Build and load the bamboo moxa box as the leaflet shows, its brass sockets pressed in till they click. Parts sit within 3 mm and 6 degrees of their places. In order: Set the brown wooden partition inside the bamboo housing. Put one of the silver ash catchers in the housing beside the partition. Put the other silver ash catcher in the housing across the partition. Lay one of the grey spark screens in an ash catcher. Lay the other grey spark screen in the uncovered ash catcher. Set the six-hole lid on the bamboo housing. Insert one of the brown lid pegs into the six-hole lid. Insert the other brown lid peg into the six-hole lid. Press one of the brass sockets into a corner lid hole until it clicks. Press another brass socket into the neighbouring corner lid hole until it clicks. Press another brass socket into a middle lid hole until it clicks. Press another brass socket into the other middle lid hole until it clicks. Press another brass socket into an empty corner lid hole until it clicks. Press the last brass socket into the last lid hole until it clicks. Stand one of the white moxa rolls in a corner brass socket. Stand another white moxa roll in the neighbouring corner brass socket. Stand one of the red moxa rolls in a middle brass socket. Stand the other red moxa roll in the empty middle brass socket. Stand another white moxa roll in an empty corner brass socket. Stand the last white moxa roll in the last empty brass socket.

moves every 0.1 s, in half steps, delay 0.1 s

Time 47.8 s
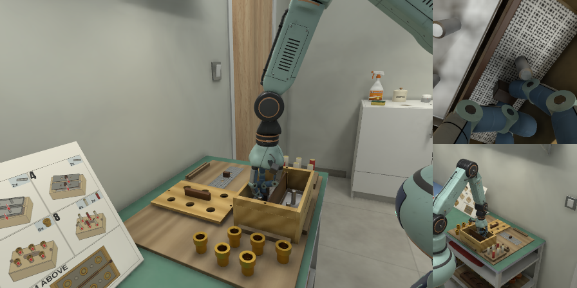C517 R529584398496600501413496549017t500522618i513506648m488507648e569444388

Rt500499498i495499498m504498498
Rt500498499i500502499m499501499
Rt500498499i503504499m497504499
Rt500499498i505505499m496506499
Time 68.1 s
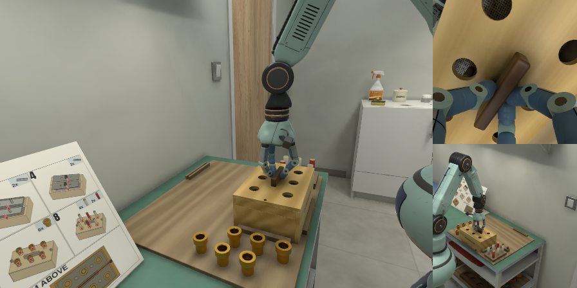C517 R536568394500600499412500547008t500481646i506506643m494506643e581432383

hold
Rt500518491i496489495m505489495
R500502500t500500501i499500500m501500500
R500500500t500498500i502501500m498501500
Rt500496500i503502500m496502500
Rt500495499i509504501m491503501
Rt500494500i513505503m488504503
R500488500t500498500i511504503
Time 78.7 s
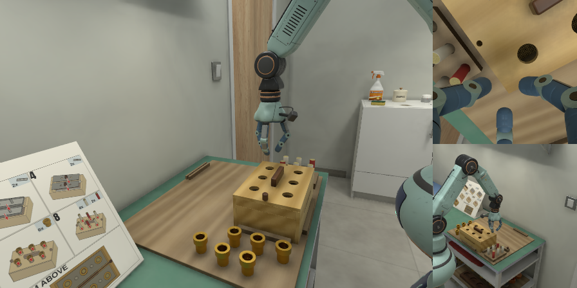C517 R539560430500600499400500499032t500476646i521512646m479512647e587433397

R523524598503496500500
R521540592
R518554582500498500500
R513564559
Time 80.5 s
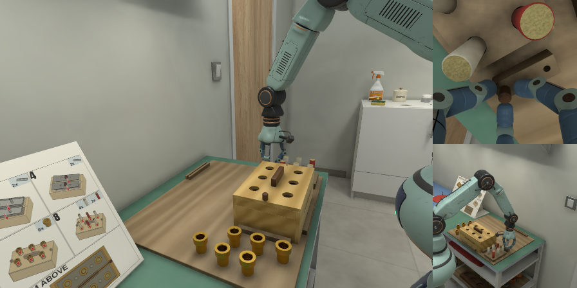C517 R546586456499600500400499497017t500483646i515509647m487508647e581453419

Rt500504500i496498500m504497500
R500502500t500505500i496498500
Rt500503498i497498498m504497497
R500498500t500509495i489494493m512493492
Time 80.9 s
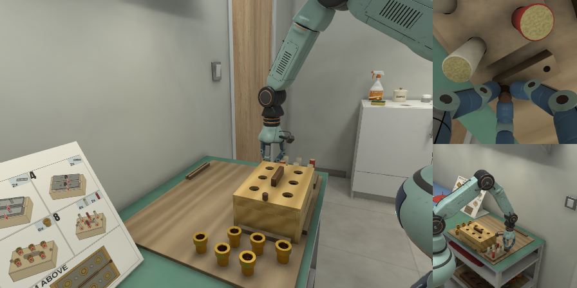C517 R546586456499600500400499497010t500487647i512507647m489506648e581453419

R500490500t500514492i483490488m519489487
R500478500t500516491i481489487m520489486
R500456497
R501438492t500515492m519489487
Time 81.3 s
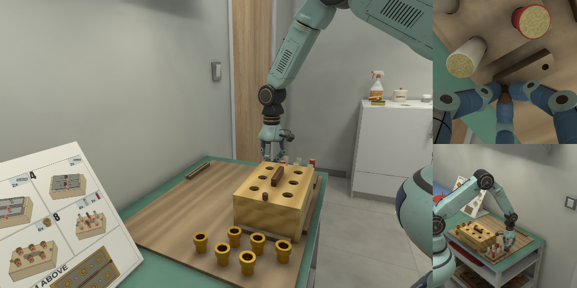C517 R546582456499600500400499497007t500488646i511506646m491505646e583449417

R505428471
R508430448
R509442427
R511458416
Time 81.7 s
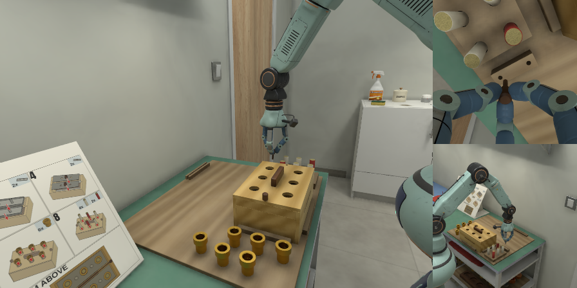C517 R547567447499600500400499497007t500488646i511506646m491505646e588437406

R512468412
R512474412
R510482419
R509488430
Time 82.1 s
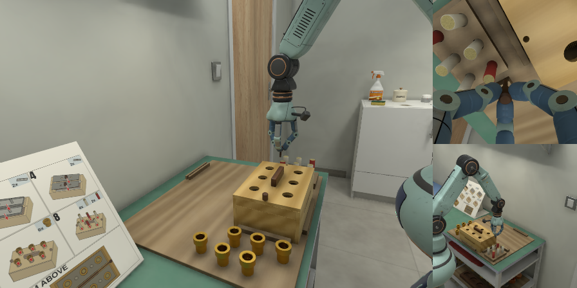C517 R549560428499600500400499497007t500488646i511506646m491505646e593429394

R507498454
R503506475
R501508489
hold
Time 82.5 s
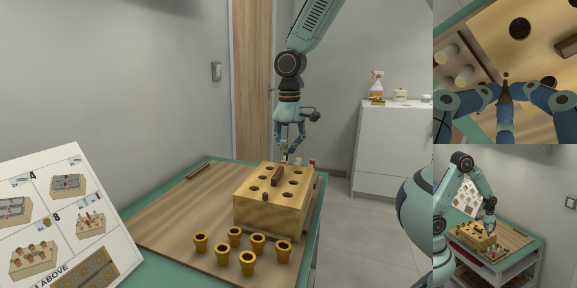C517 R550560419499600500400499497007t500488646i511506646m491505646e593427391

hold
hold
R500504503499500498500
R498510504
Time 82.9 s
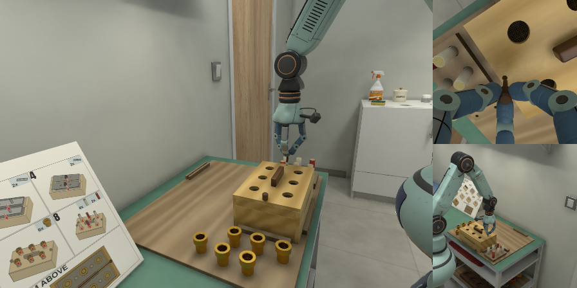C517 R550561419500600499400500497007t500488646i511506646m491505646e593428392

R500518503499500498500
R500522500
R500514500
R500504500
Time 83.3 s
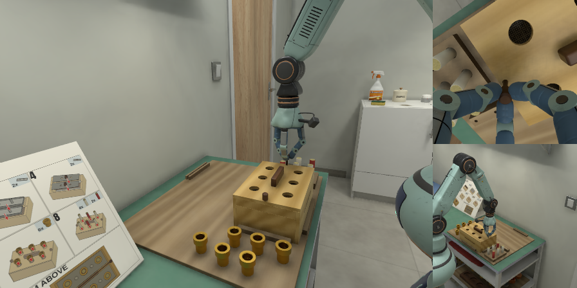C517 R550564419501600499400501497007t500488646i511506646m491505646e590430394

hold
hold
R500508500
R500516500
R500520500
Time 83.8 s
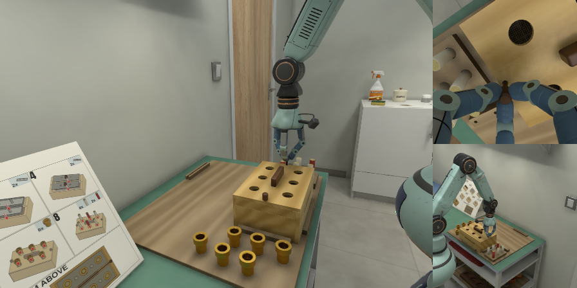C517 R550566419501600499400501497007t500488646i511506646m491505646e589431394

R500520500
R500512500
hold
hold
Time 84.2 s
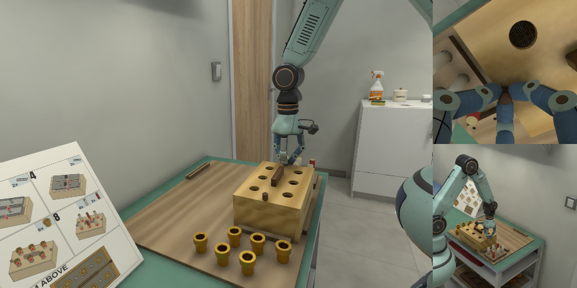C517 R550569419501600499400501497007t500488646i511506645m491505646e588432395

R500500500t500511494i486491491m514492491
Rt500504498i495497497m505497497
R500500500t500499500i501501500m499500500
Rt500497500i502502500m497502500
Rt500495500i504502500m496502500
R500498500t500482500i515509500m483510500
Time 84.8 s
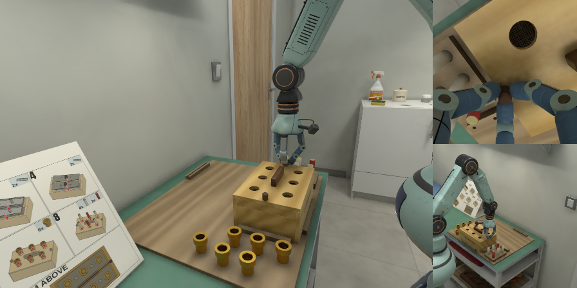C517 R550568419501600499400501497012t500485646i513508646m489507646e588432395

R500488500t500481500i517509500m481511500
R500474500t500486500i513507500m485508500
R499464498
R496462495500498500500i502501501
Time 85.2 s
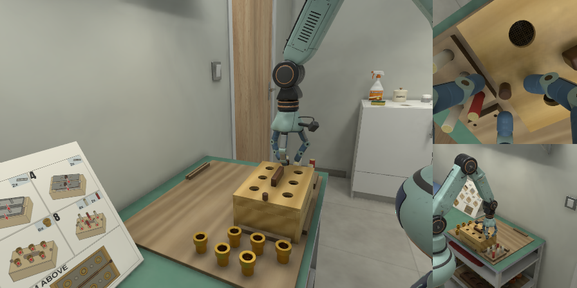C517 R550565419500600499400500497049t500467646i528516646m472516646e591429393

R486472478500496500500
R471486459500492500500
R454496437500490500500
R441500421500488500500
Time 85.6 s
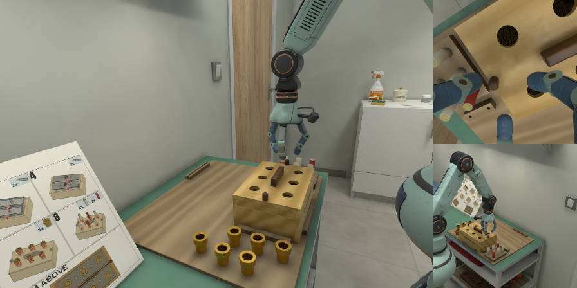C517 R546559413500600499400500493052t500466646i530517647m470517646e590428388

R436500415500486500500
R437500412500484500500
R437500412498486501500
R437500412500486503500
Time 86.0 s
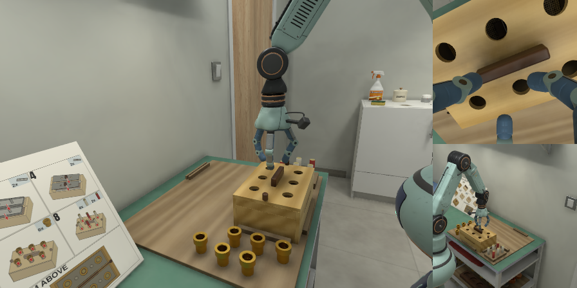C517 R532559394501600500402501482052t500466646i530517647m470517646e583430380

R437500412500484503500
R435502414498484501500
R435508414498486501500
R441518417498486501500
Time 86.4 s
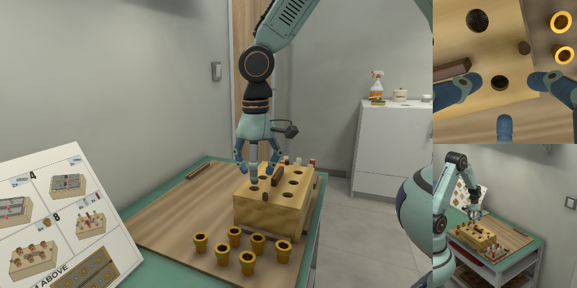C517 R517560375500600500404500471052t500466646i530517647m470517646e574435371

R448538427498488501500
R456558440498490501500
R473574465
R490578487500498503500
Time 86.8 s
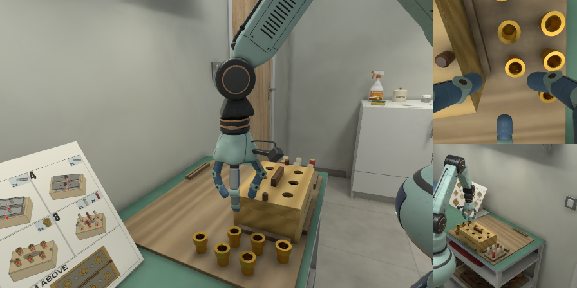C517 R506570360501600500407500463052t500466646i530517647m470517646e563445365

R500558500
R501536502
R501518502
hold
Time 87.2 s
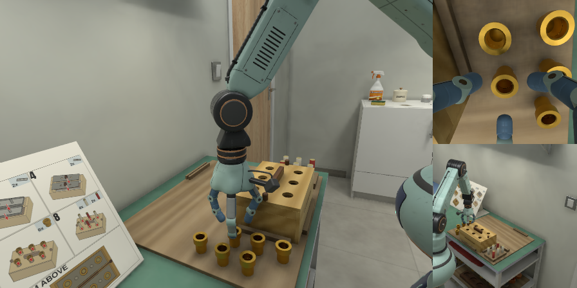C517 R505581359500600500407500463052t500466646i530517647m470517646e558450365

hold
hold
R500512500t500511500i489494500m510495500
R497524500
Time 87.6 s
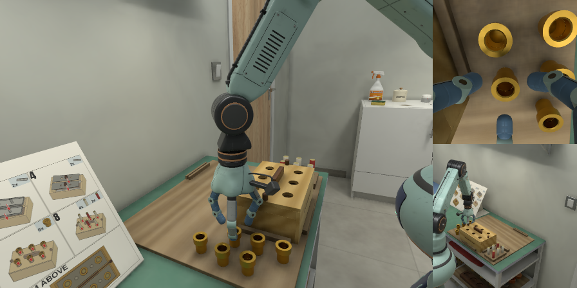C517 R505582359499600500407499463048t500468646i528516647m472516646e558451365

R497518500t500511500i489494499m510495500
R500506500t500505500i495497499m508495500
Rt500504500i495497500m504498500
Rt500505498i493496497m506497497
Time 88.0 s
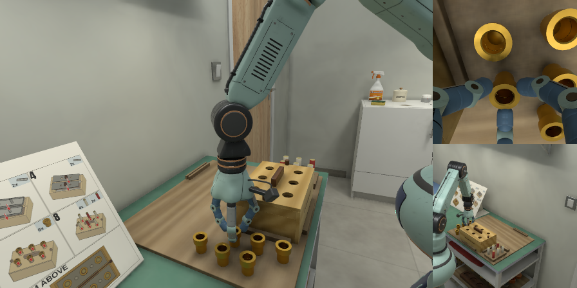C517 R505585359499600500407499463028t500477647i519511647m481511647e557452365

Rt500516492i479488488m519489489
Rt500523488i472484481m527484482
Rm526485483
R500498500t500521489
